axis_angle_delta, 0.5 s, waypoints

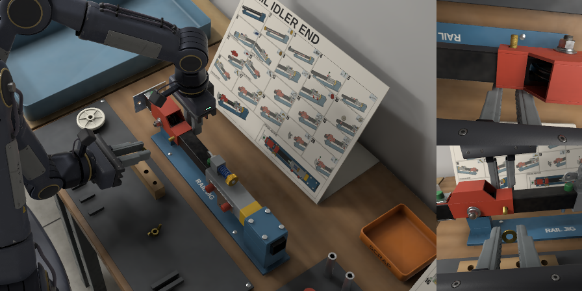R 421 23 93, 95 -1 -32, 0 -100 1, 18. L 556 30 78, 0 0 -100, 0 100 0, 15. Base. Camera 54 -800 1206, 36 52 -78, 82 -57 0

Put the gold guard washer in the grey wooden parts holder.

right position: -7.0 -1.3 -0.7; rotation: 0.00 1.00 0.00 41.5; gripper: 0.0
left position: 0.1 -0.1 0.5; rotation: 0.41 -0.47 -0.78 0.2; gripper: 2.9
base: 0.0 0.0 0.0
